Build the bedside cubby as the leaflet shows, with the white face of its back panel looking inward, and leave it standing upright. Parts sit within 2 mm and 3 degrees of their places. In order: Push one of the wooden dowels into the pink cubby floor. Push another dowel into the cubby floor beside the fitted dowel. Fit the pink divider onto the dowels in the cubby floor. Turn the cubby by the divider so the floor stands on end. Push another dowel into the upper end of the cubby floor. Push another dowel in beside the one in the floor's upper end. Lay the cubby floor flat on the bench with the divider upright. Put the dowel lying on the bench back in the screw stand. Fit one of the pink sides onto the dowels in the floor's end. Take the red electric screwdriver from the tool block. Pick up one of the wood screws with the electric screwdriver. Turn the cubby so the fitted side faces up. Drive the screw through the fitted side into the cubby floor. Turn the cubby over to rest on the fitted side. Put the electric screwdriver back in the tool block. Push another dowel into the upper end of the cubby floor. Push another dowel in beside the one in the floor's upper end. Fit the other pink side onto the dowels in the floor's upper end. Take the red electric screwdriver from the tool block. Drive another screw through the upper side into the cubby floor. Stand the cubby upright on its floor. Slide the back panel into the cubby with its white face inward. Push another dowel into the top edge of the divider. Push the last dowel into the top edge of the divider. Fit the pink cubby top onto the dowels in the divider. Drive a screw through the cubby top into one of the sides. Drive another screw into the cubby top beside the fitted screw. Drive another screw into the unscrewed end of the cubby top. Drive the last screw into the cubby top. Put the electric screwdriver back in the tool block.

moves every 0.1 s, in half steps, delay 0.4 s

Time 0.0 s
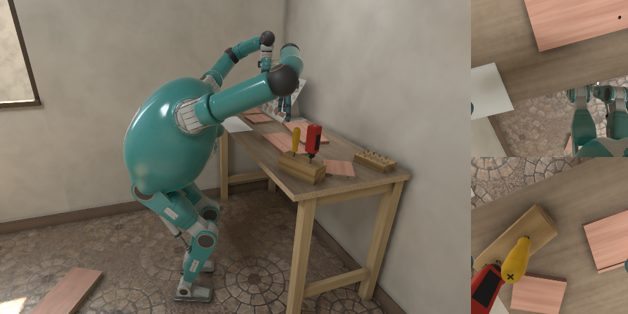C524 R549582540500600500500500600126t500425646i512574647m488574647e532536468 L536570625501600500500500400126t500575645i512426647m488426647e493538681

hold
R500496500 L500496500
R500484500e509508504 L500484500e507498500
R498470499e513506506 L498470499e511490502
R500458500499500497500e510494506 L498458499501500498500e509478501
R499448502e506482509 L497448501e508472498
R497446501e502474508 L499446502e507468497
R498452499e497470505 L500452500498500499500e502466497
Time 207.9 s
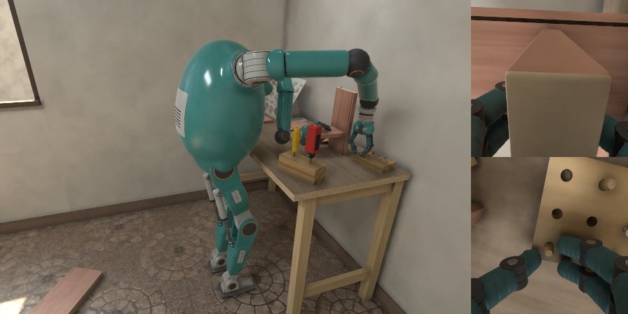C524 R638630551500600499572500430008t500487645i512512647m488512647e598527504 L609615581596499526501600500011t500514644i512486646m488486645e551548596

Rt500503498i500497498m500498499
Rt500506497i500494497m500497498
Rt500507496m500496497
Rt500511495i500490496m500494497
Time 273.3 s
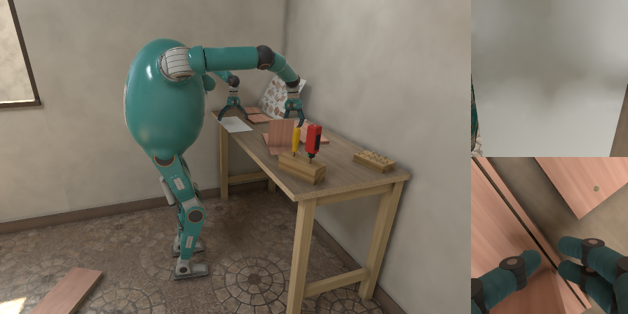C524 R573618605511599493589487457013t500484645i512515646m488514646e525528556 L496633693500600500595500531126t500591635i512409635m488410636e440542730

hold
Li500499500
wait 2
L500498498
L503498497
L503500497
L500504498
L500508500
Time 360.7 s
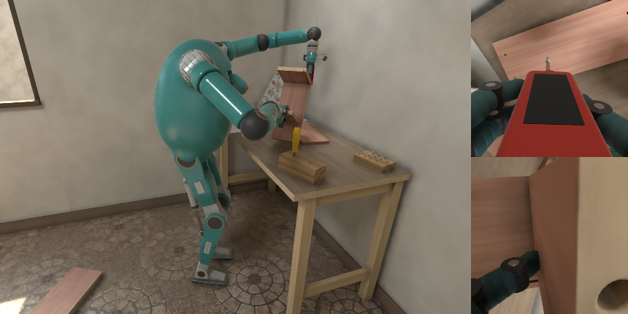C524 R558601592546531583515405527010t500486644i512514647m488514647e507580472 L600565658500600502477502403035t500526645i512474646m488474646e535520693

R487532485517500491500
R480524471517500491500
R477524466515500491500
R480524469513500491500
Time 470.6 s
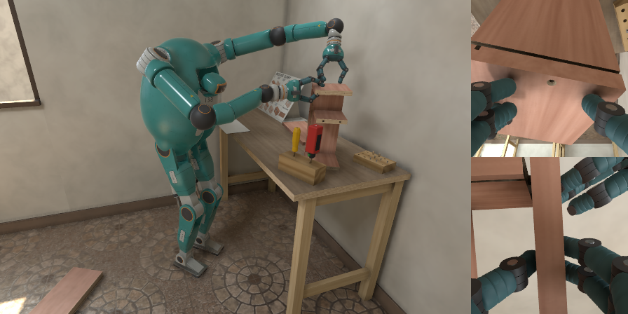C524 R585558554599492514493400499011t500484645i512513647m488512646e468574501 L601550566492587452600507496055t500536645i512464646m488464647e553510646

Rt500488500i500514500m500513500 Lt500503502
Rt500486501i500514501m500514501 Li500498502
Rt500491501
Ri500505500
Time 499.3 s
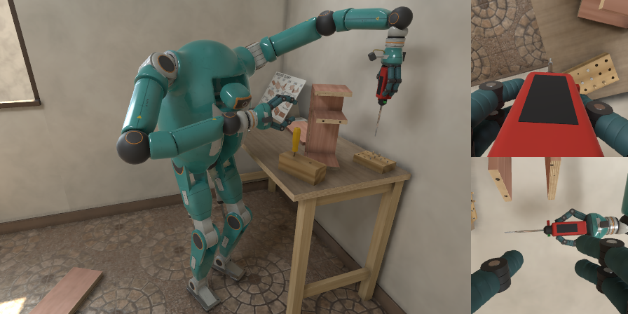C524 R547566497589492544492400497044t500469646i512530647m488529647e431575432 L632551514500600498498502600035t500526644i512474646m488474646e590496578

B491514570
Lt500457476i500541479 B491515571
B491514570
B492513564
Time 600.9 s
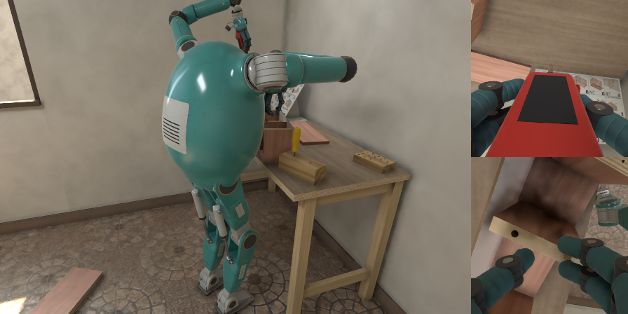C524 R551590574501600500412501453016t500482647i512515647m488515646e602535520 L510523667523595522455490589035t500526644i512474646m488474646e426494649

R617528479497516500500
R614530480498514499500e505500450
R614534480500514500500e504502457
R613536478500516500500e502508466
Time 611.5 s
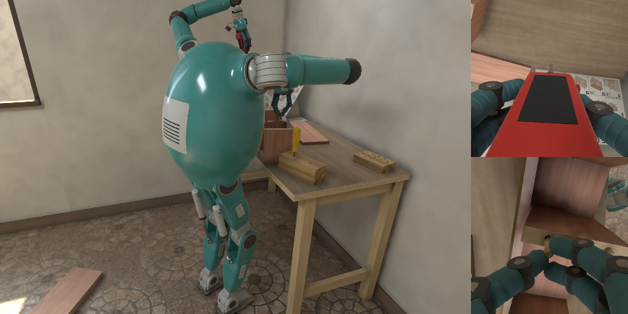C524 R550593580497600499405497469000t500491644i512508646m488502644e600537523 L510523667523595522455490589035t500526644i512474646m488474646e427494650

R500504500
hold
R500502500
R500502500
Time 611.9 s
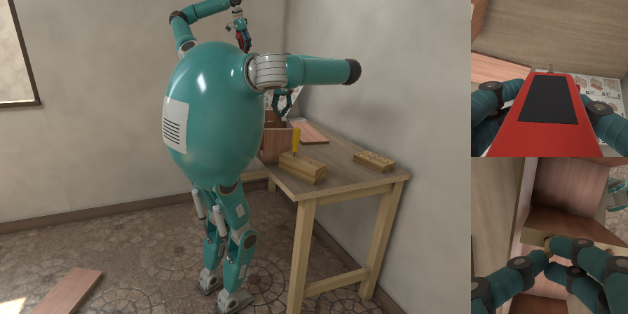C524 R550593580497600499405497469000t500491644i512508646m488502644e600537523 L510523667523595522455490589035t500526644i512474646m488474646e427494650

R500504500
hold
R500502500
R500504500
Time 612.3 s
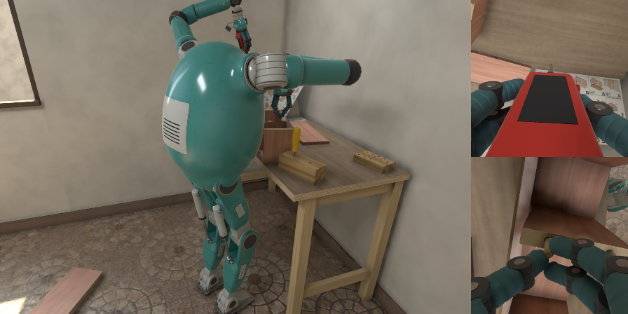C524 R550594580497600500405497469000t500491644i512508646m488502644e600538523 L510523667523595522455490589035t500526644i512474646m488474646e427494650

hold
R500502500
R501502498
R500504497
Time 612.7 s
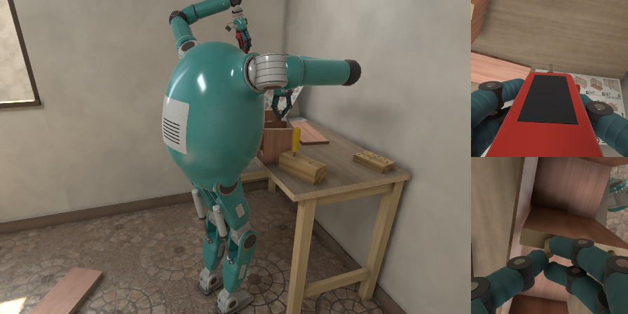C524 R550595580497600500405497469000t500491644i512508646m488502644e600538523 L510523667523595522455490589035t500526644i512474646m488474646e427494650

hold
Rt500504499i500492497m500499500
Rt500506498i500491496m500498499
Rt500508497i500490496m500497499
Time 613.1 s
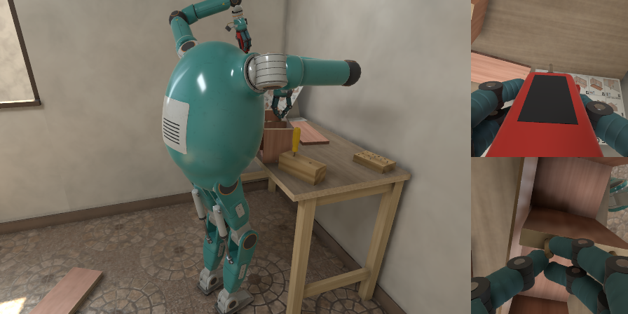C524 R550595580497600500405497469000t500491644i512507646m488502644e600538523 L510523667523595522455490589035t500526644i512474646m488474646e426494649

Rt500504498i500495498m500499499
Rt500499500i500501500m500501500
Rt500498500i500502500m500503500
Rt500497500i500503500m500504501
R500500500t500496500i500504500m500505501
Rt500495500i500505500m500509501
Rm500509501
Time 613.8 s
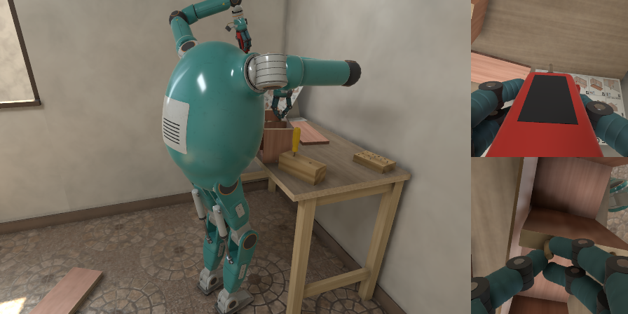C524 R550595580497600499405497469000t500489645i512509646m488503644e600538523 L510523667523595522455490589035t500526644i512474646m488474646e427494650

Rt500499500i500503500m500507501
Rm500504501
Rm500503501
Rt500500501
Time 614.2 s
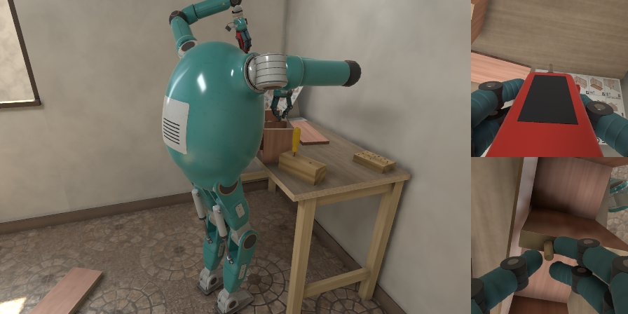C524 R550595580497600499405497469011t500484645i512513646m488511645e600538523 L510523667523595522455490589035t500526644i512474646m488474646e427494650

Lt500457477i500540479
hold
R498490499
R497474497500500497500
R491470492
R481482485501500496500
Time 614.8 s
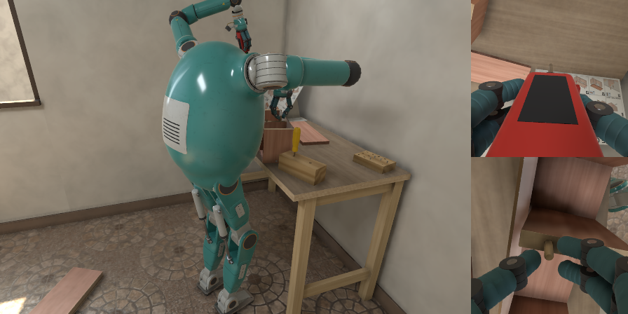C524 R550595580497600500405497469014t500484646i512515646m488515646e600538523 L510523667523595522455490589035t500526644i512474646m488474646e427494650

R484500485501500496500
R492510491
R497516497
R500518500
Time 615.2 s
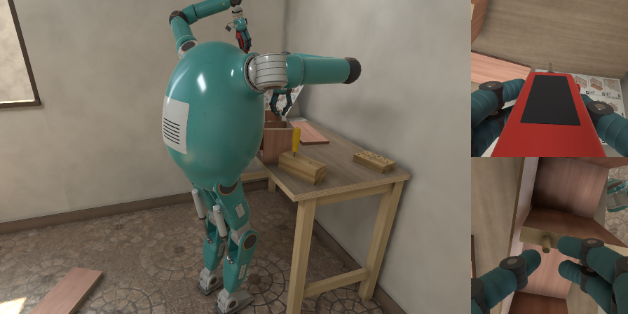C524 R549591579498600500405498469014t500484646i512515646m488515646e600535524 L510523667523595522455490589035t500526644i512474646m488474646e426494649

R500520500
R498524499t500499500
R497528500
R496530499499500502500t500498501
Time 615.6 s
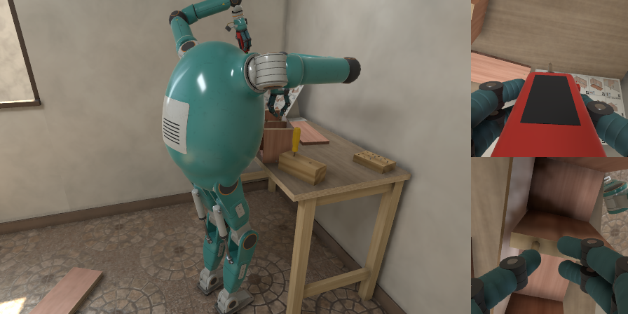C524 R547592578500600500405500469013t500484646i512515646m488515646e600536524 L510523667523595522455490589035t500526644i512474646m488474646e426494649

R496534499
R496536499t500497502
R494536498t500496503
Rt500495504
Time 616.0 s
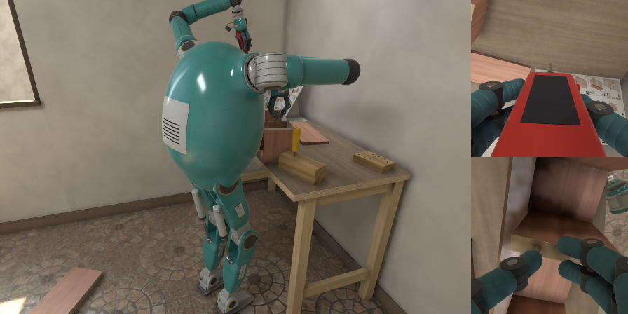C524 R548595578501600501405502470012t500486643i512515646m488515646e600538524 L510523667523595522455490589035t500526644i512474646m488474646e427494649

Rt500494505
Rt500494506
Rt500493506
R494530498t500492506
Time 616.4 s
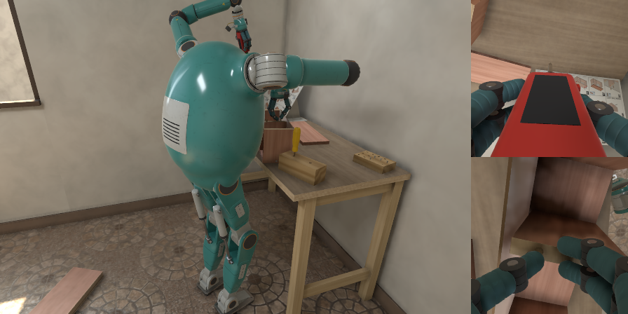C524 R548596578502600502405503470011t500487642i512515646m488515646e600538524 L510523667523595522455490589035t500526644i512474646m488474646e427494650

R494534498t500492506
R494536498t500491506
hold
Rt500490505
Rt500489505
hold
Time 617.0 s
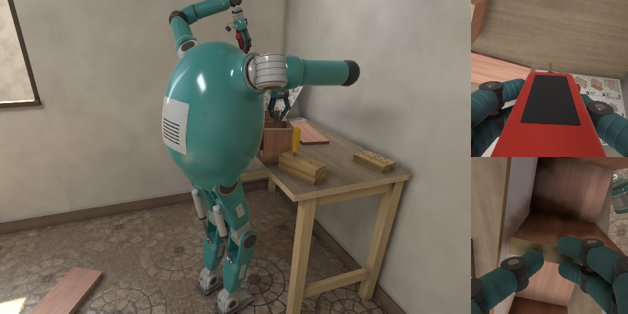C524 R548596578503600502405503470011t500487644i512515646m488515646e600538524 L510523666523595522455490589035t500526644i512474646m488474646e427494650

R496522499t500489505
R498498499497500503500t500488505
R500476500499500502500
R504458501501500498500
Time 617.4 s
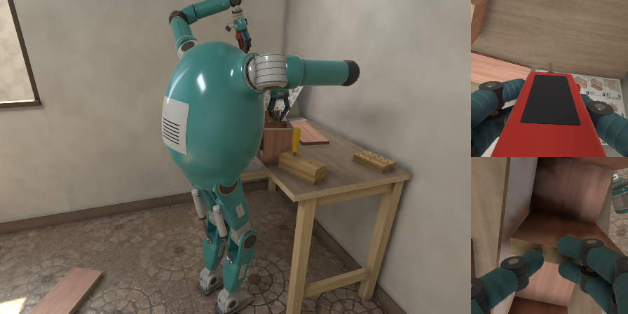C524 R548596578503600502405503470012t500486645i512515646m488515646e600538524 L510523666523595522455490589035t500526644i512474646m488474646e427494650

R503460500t500504498
R500482500t500508496
Rt500508496
R500502500
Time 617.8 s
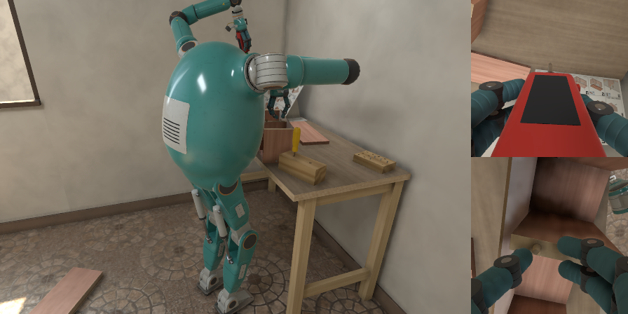C524 R548591578503600501405503470023t500475650i512515646m488515646e600535525 L510523667523595522455490589035t500526644i512474646m488474646e426494650

hold
Lt500456476i500539480m500538482 B500501501
B501504504
B502509509
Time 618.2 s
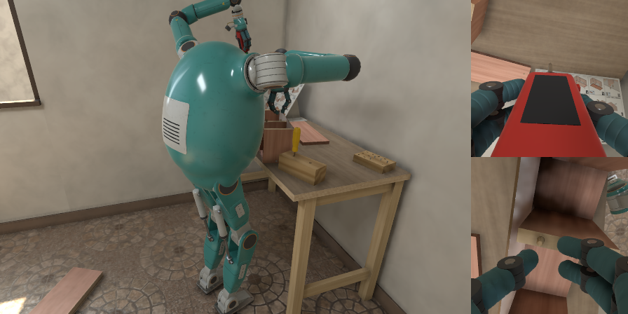C524 R548589578503600502405503470015t500483646i512515646m488515646e600534524 L510523667523595522455490589035t500526644i512474646m488474646e426494649

B503515515
B503520520
B504525524
B505528528
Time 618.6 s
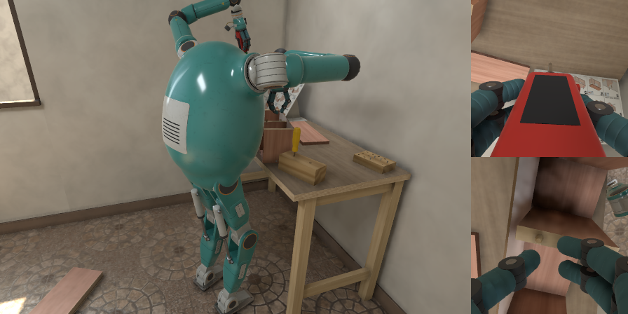C524 R546588580503600502405503469014t500483645i512515646m488515646e599534528 L508523668523595523454490588035t500526644i512474646m488474646e424494650

B505531531
B505534533
B505536535
B506536536
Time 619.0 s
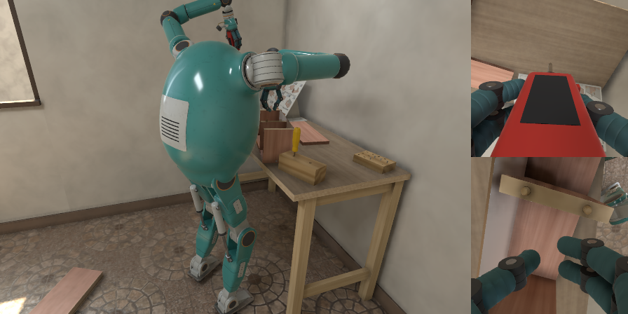C524 R537588593503600502408503462014t500483645i512515646m488515646e594534545 L492523679521595524448490585035t500526644i512474646m488474646e410494655

B506536536
B506535535
B505534534
B505532532
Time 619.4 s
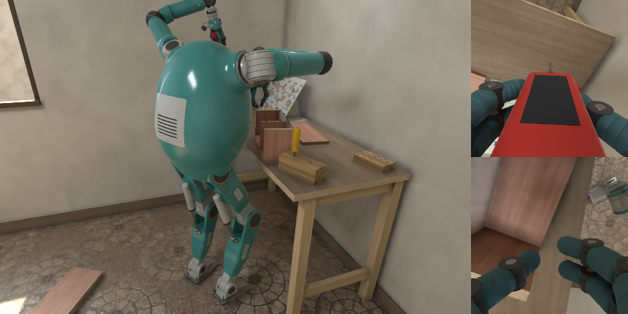C524 R522589612503600502412503452014t500483645i512515646m488515646e584534570 L468523693519595526439490579035t500526644i512474646m488474646e390494660

B505529529
B504525525
B503520520
B503516516
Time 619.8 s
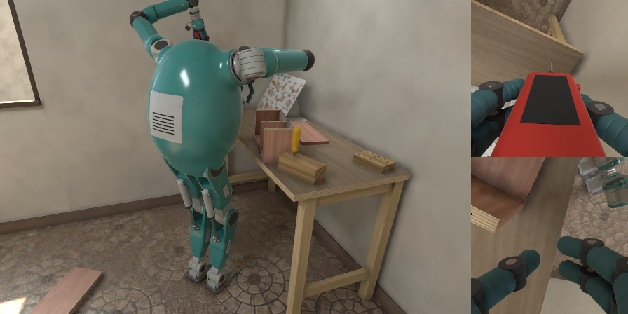C524 R506589629502600502418503443014t500483645i512515646m488515646e571534593 L444523703516595528431490572035t500526644i512474646m488474646e369494662

B502511511
B501506506
hold
hold
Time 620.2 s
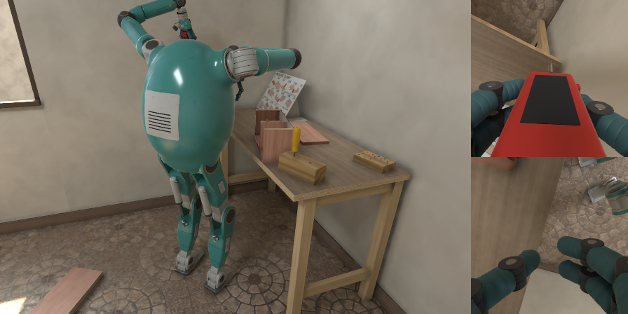C524 R494589639502600502422503438014t500483645i512515646m488515646e562534607 L427523709514595529426490567035t500526644i512474646m488474646e356494663

hold
hold
hold
hold
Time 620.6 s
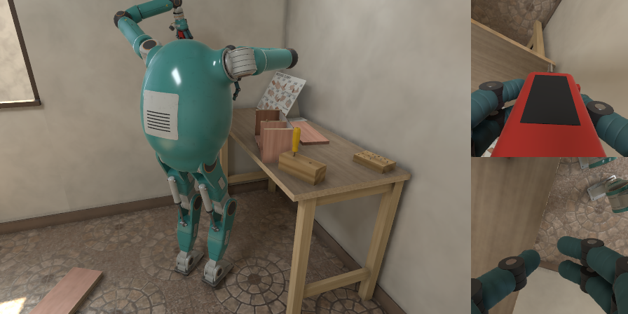C524 R493589640502600502422503437014t500483645i512515646m488515646e561534609 L426523709514595529426490566035t500526644i512474646m488474646e354494663

hold
hold
R523500501499518498500t500491500i500509500m500509500
R549502505500536496500t500483500i500518500m500518500
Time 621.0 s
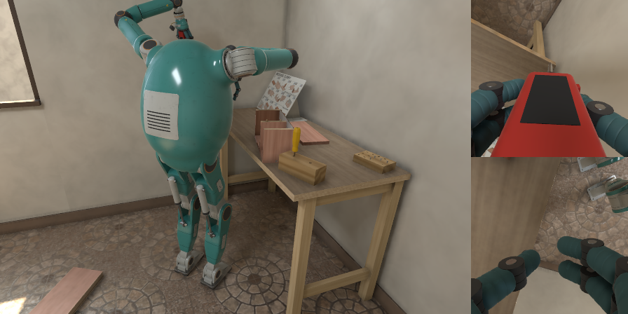C524 R493589640502600502422503437014t500483645i512515646m488515646e561534609 L426523709513595529426490566035t500526644i512474646m488474646e354494663

R566502506499548494500t500476500i500525500m500524500
R572504505499554494500t500474500i500527500m500527500
R574504504499556494500t500473500i500528500m500528500
R575504506499558494500t500473500i500528500m500528500
R575504506498558492500t500476500i500523500m500523500
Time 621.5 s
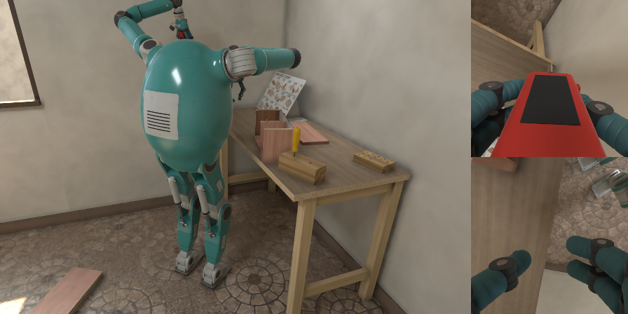C524 R504589641506600500408506462053t500464646i512534647m488534647e565533605 L426523709513595529426490566035t500526644i512474646m488474646e354494663

R572506505498556492500t500485500i500518499m500518499
R572506505499556494500t500490499
R572506505499556494500
R570508506501556493500
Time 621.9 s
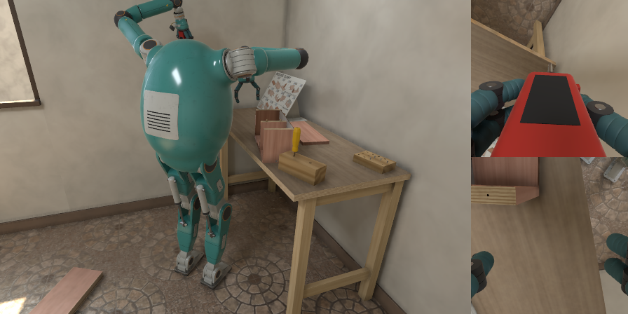C524 R518590642510599496400509499112t500435646i512564647m488564647e571533597 L425523709514595529426490566035t500526644i512474646m488474646e354494663

R567510505501556493500
R567512505502556495500
R567514505502556495500
R565514505502556495500
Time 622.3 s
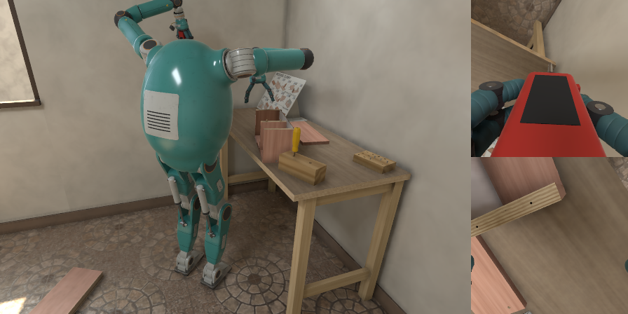C524 R536592643511599490412515546126t500425645i512574646m488574646e575533590 L425523709513595529426490566035t500526644i512474646m488474646e354494663

R562518504502556495500e507500484
R559520506502556495500
R557520507502556495500
R556524505504556495500
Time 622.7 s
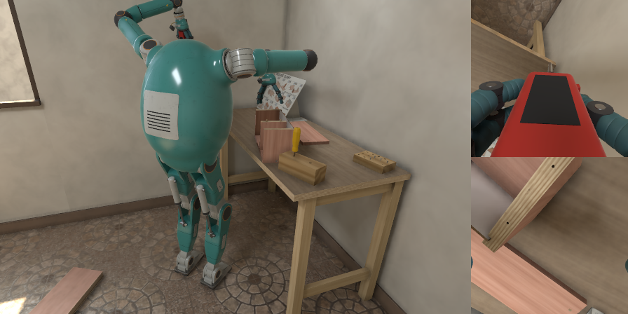C524 R551595644510598486440517578126t500425645i512574646m488574646e578534586 L426523709513595529426490566035t500526644i512474646m488474646e354494663

R553526504504558495500
R549530505505558497500
R544532505507556496500
R546532504506556494500
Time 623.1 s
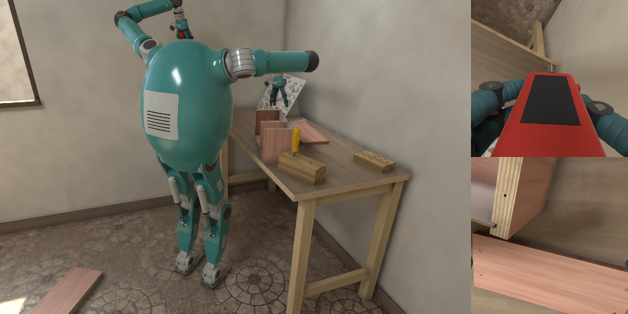C524 R562599645507598484474518595126t500425645i512574646m488574646e579535583 L425523709513595529426490566035t500526644i512474646m488474646e354494663

R546532504507556496500
R543536503507556496500
R541536504507556496500e502512495
R540538505507556496500
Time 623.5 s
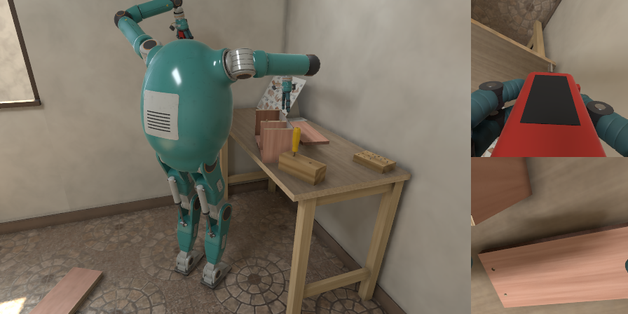C524 R572606646503599485518514597126t500425645i512574646m488574646e579539581 L426523709513595529426490566035t500526644i512474646m488474646e354494663

R541538504507556496500
R540538505508556498500
R539538503508556498500 Lt500456475i500539481
R539540503507556496500
